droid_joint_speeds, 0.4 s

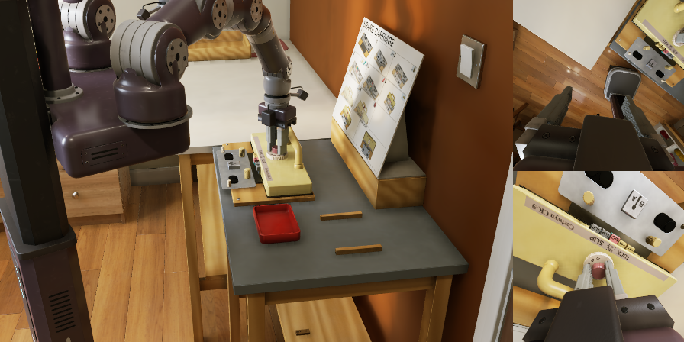R joints -33 75 10 54 0 41 -164, 500 92 69, 0 0 -100, -28 96 0, 26. L joints 32 5 36 106 0 34 -32, 335 361 279, 0 0 -100, 0 -100 0, 94. Torso joints 829. Base. Camera -260 -1066 688, 46 77 -45, 85 -52 -1

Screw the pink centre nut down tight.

[0.00, 0.01, 0.00, -0.01, 0.00, 0.01, 0.16, 0.79, 0.00, 0.00, 0.00, 0.00, 0.00, 0.00, 0.00, 0.00, 0.000, 0.000, 0.000, 0.000]
